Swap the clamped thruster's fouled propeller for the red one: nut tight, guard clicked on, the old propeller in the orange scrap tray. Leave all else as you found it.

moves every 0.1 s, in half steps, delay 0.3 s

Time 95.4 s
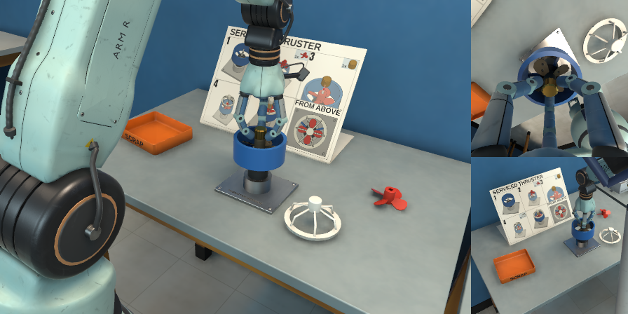C531 R514595434500600500484500401024t500481646i518510647m483510647e478486369

Rt500509495i486492493m514492492
Rt500515491i479487487m522487486
Rt500516492i479487487m522487486
R500500500500486500500
R500498500500462500500
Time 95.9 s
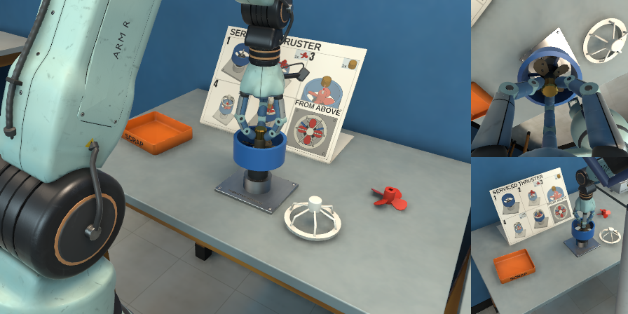C531 R514595434500600500484500401019t500483646i516509646m485509646e478486369

R500498500500446500500i481487488m521488487
R500500500500442500500i482486488m522490487
R498500500498440500500i484484489m524492487
R496498500498440500500i486483489m526494486
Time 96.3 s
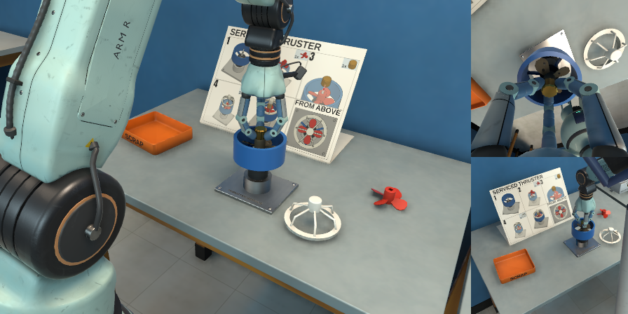C531 R514595434500600500514500401019t500483646i513512646m483505646e478486369

R498498498500440500500
R500500500500440500500i486480488m525498487
R502498500500440500500i487478488m525501488
R502498500500440500500i489476488m525503488
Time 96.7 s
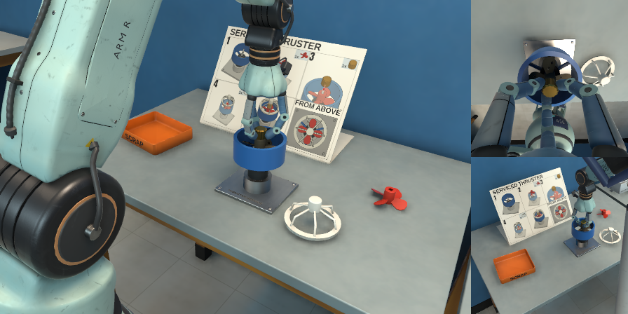C531 R514595434500600500556500417018t500484646i512514646m484501645e478486369

R502498500500440500500i491473488m526505488
R502498500500440500500t499515492i491472488m526507489
R502498502500452500500
R502498504
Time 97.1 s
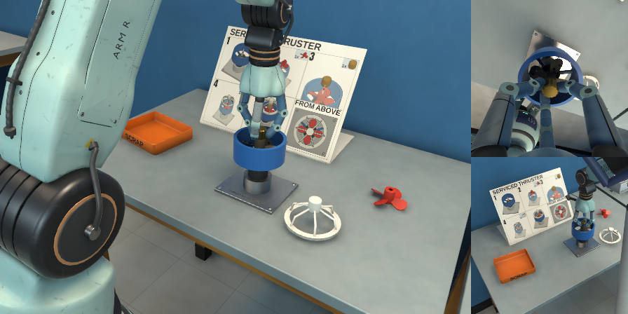C531 R513595434500600500583500445018t500484646i511515645m484500645e478486369

R502500506500494498500
Rt499515492i480483486m519498489
Ri478486486m517496490
R504498510502484500500t500512494i479488489m514496493
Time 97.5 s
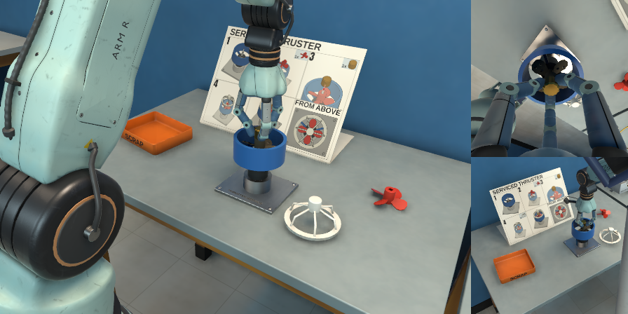C531 R513595433500600499593500464018t500484645i521505647m490509645e478486369

R504498510502454500500t500511495i481489490m512497494
R504498508500430500500t500510495i483489490m512498494
R502498508500412500500t500509496i484490491m512499495
R500500508500404500500i484490492m511499495
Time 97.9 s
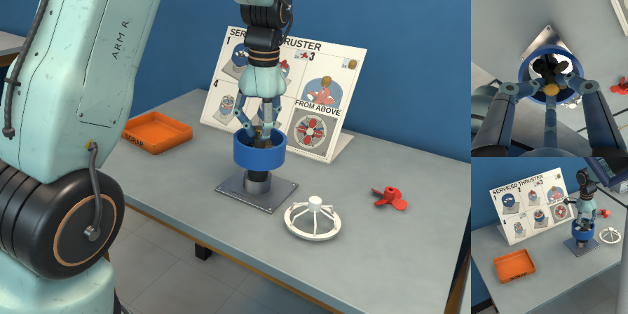C531 R513595433500600500598500481018t500484645i521506647m489509645e478486369

R500500508500402500500t500508496i485490492m511499495
R500498508500400500500i485491492
R498500508500400500500m511499495
R496500506500400500500t500508496
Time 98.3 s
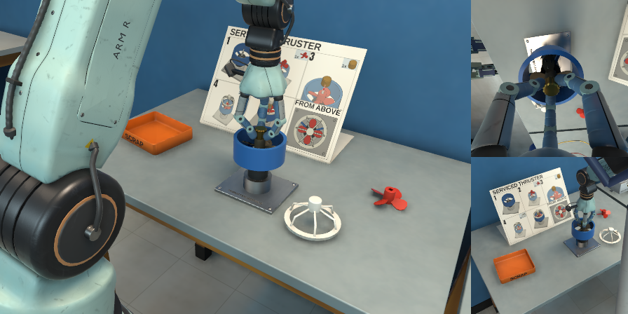C531 R514595433500600499582501557019t500484646i519507647m488509646e478486369

R496498506500402500500m511499496
R496500504500400500500t500507497m511499496
R494500504500400500500
R494498502500400500500
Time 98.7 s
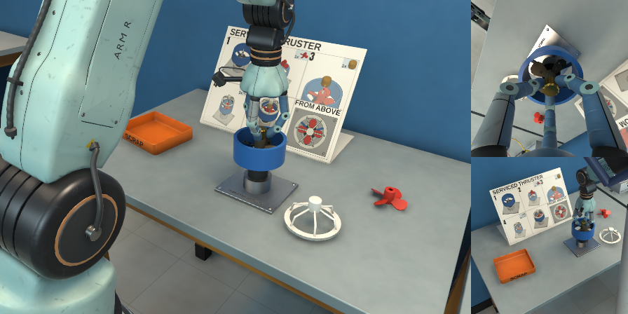C531 R514595434500600500520500598019t500483646i519508646m487509646e478486369

R494500502500402500500i485491492m511499496
R494500500500402500500
R494500500498400500500i486492493
R496500498498400500500
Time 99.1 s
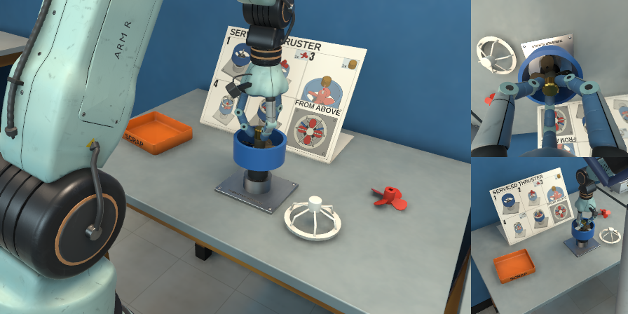C531 R514594434500600500448500585019t500483646i518508646m486508646e478486369

R496500498498400500500
R496500498498400500500
R496500496500400500500
R498500496500402500500
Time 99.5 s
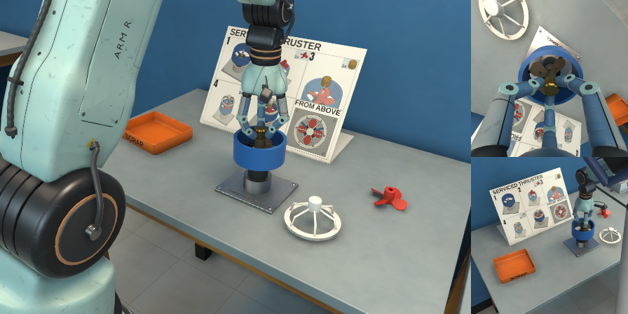C531 R514594434500600500406500535019t500483646i518508646m486508646e478486369

R498500496498402500500
R498500496498406498500
R500500496500414498500
R500500496500440500500t501507497i486493493m510500496
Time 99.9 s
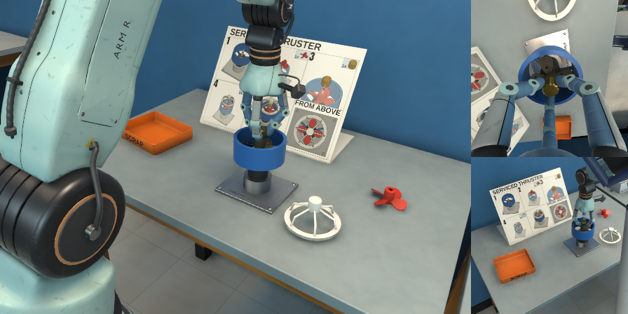C531 R514594434500600500408500461019t500483646i518508647m486508646e478486369

R502500496498474500500
R502500496498494500500
Rt501507497i485491492
hold
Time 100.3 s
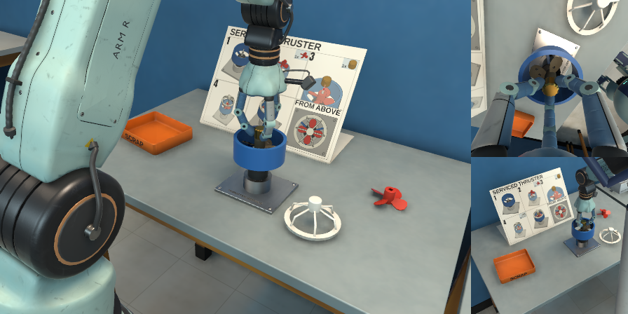C531 R514594434500600500434500425019t500483646i517509646m486508646e478486369

Rt500504498i492496496m505500498
R500498496t500501500i500501500m501500500
R500498496500518500500t500498500i502501500m498501500
R502498496500550500500t500496500i504502500m497503500
R502500496500580500500t500496500i504502500m497503500
R500500498500596500500i502501500
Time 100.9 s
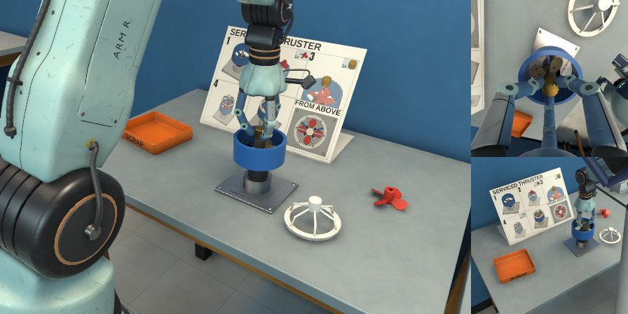C531 R514594434500600500433500426021t500482646i518510647m485508647e478486369

R498500500500604502500m497502500
R500500500500606502500t500499500i500501500
R500500500500606500500t500498500m498501500
R500500500500604500500
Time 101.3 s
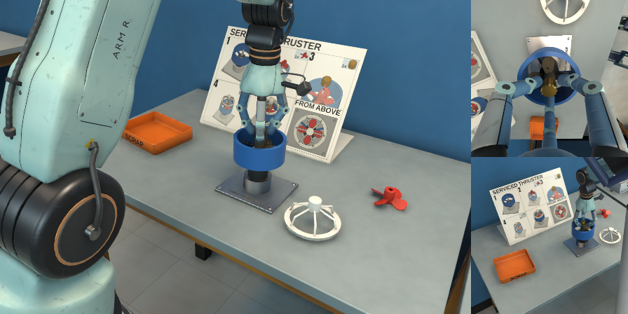C531 R514594434500600500402500478030t500478646i522511647m482511647e478486369

R500500500500606500500
R500500500500606500500
R500500502500604502500
R500500500502606502500
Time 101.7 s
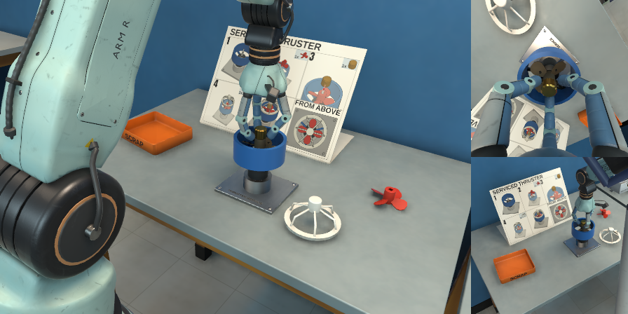C531 R514594434500600500423500564033t500476647i521512647m479512647e478486369

R500500500500606500500
R500500500500604500500
R500500500500604500500
R500500500500606500500
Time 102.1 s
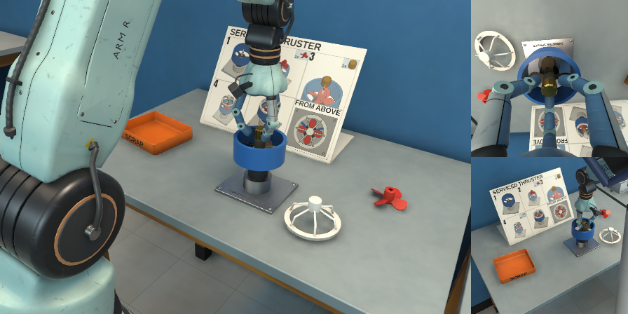C531 R514594434500600500493500600033t500476647i522512647m479512647e478486369

R500500500502606500500
R500500500502604502500
R500500500500604502500
R500500500500606500500
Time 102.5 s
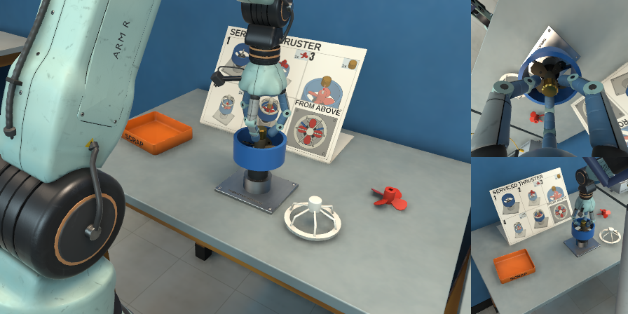C531 R514594434500600499559500581033t500476647i522512647m479512647e478486369

R500500500500606500500
R500500500502606500500
R500500500502606500500
R500500500500604500500
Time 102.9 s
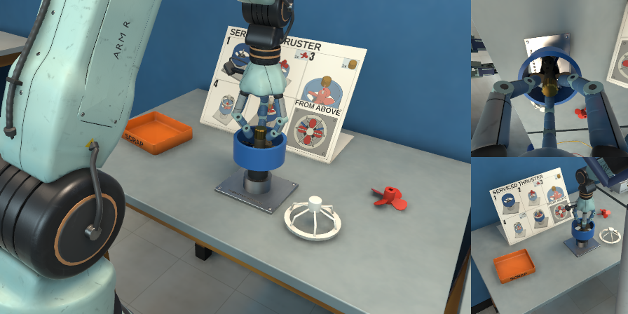C531 R514594434500600500600500504033t500476647i522512647m479512647e478486369

R500500500500606502500
R500500500500606502500
R500500500500604500500
R500500500500604500500
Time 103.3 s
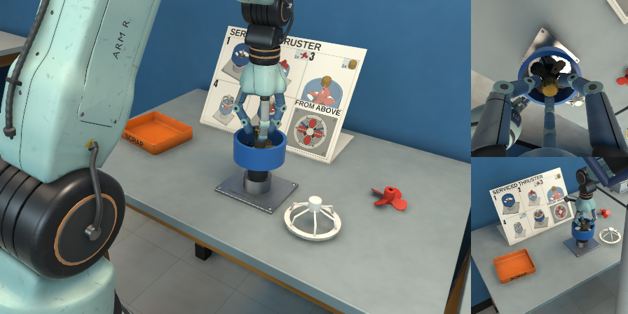C531 R514594434500600500579500438033t500476647i522512647m479512647e478486369

R500500500500598500500
R500500500500588500500
R500500500500562500500
R500500500500530500500
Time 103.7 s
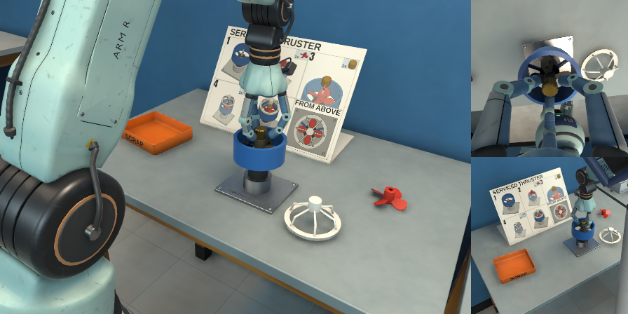C531 R514594434499600500510500401033t500476647i522512647m479512647e478486369

hold
hold
Rt500505500i495497500m504497500
hold
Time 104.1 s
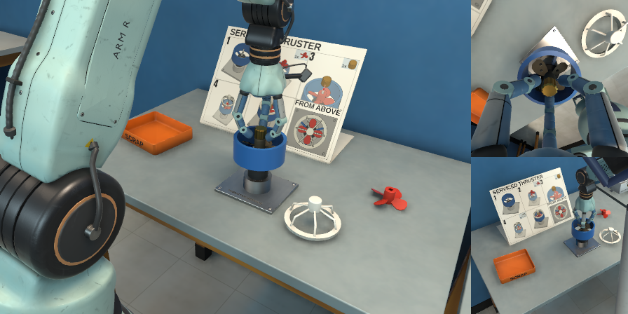C531 R514594434500600500473500404033t500476647i522512647m479512647e478486369

Rt500505500i495497500m504497500
Rt500505500i495497500m505498500
Rt500500499i499500500m505498500
Rt500501499i497499499m502499499
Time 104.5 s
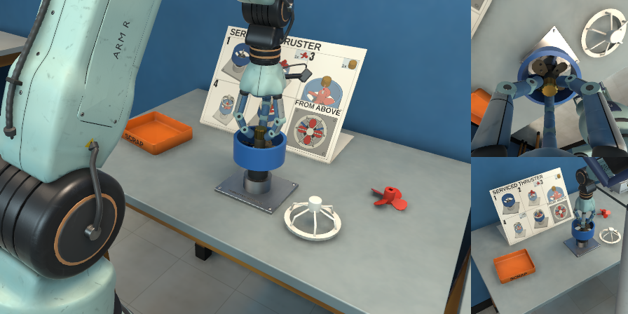C531 R514594434500600500473500404023t500481647i517510647m483509647e478486369

Rt500507497i491495495m507496496
Rt500511496i486492493m511493493
R500500500500494500500
R500500500500466500500
R500498500500436500500i488493494m511494494
R498498500500414500500
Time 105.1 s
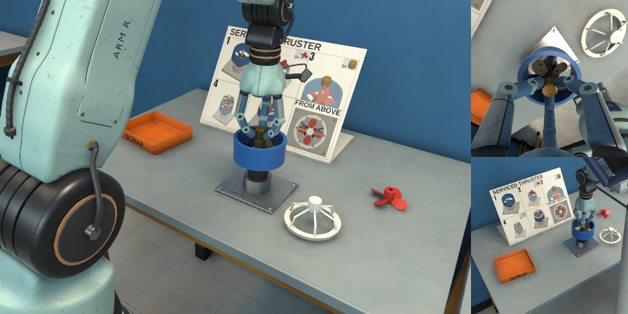C531 R514594434500600500475500403020t500482646i516509647m485508646e478486369

R498498500500400500500i488492494m513494494
R498498500500394498500t500511495i486491492m514493492
R500498498500394498500t500512495i484490491m515491492
R500498498500396500500t500512494i483489490m516491491
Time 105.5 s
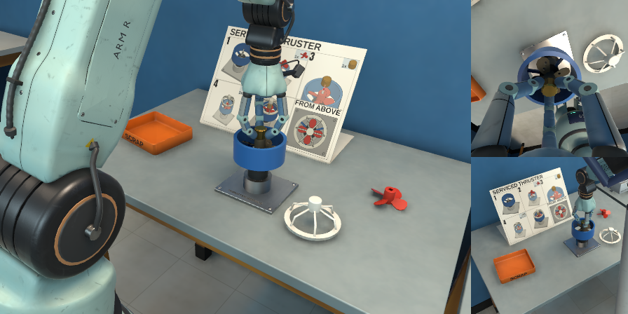C531 R514594434499600500526500403020t500482646i516509647m485508646e478486369

R500498500500396500500i483490490
R498498500500394500500
R498498500498396500500
R500498498498394500500
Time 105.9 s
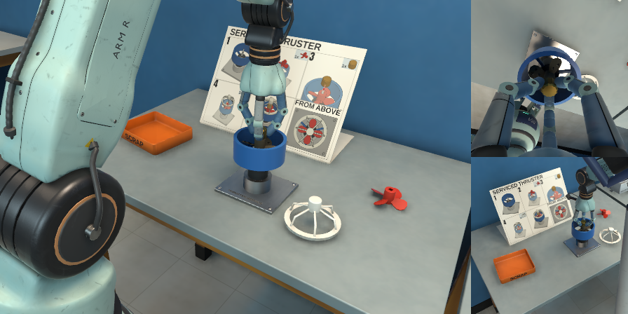C531 R514594434500600500588500452019t500482646i516509647m485508646e478486369

R500498498500394500500
R500498498500394500500
R500498500500394498500
R500498500500394498500
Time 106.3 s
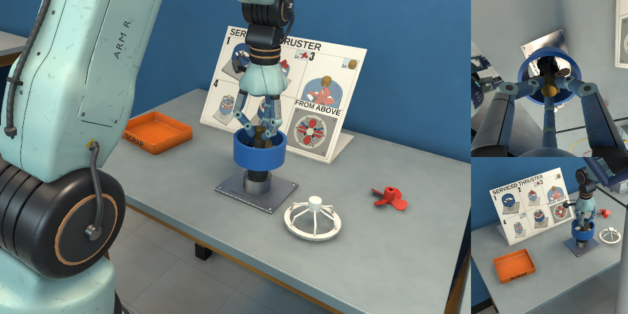C531 R514594434499600500592501539019t500483646i516509647m485509646e478486369

R500496498500394500500
R500496500498394500500
R500498500500394500500
R500496500500396500500
